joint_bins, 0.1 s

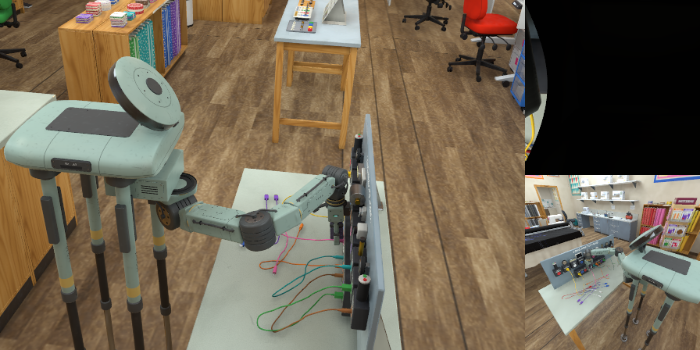R joints 39 104 -84 97 99 -90 58, 763 99 83, 13 0 -99, 2 -100 1, 24. Torso joints 582. Base. Camera 672 -1475 1259, -10 85 -52, 99 13 3

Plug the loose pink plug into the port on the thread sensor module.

130 129 131 132 130 127 131 51 128 128 128 128
